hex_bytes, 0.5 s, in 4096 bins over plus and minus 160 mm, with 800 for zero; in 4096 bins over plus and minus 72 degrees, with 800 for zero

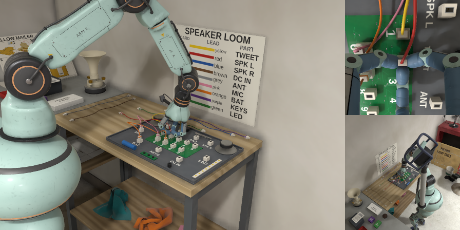R 7 580 1171, -22 96 19, 94 15 32, 5, tips 0 -13 133, 13 6 133, -3 2 126. Base. Camera 603, 1 39 92, 100 -2 0

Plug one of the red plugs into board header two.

8C179966F800800800FFF8007F280B81581180F7D882082C8007FC7FF
